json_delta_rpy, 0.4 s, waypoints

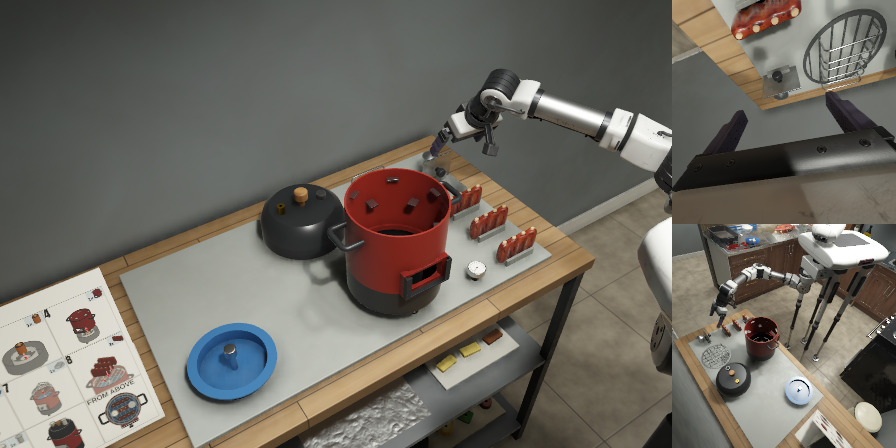R 923 28 186, 50 8 -86, -17 99 -1, 110. Base. Camera -70 582 956, 71 -18 -68, -28 -96 -3

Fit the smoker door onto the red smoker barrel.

{"arm": {"position": {"x": 77.1, "y": 3.1, "z": -60.7}, "rotation": {"roll": 1.0, "pitch": -7.0, "yaw": 5.4}}, "base": {"forward": 0.2, "left": 0.3, "turn_left": 0.0}}
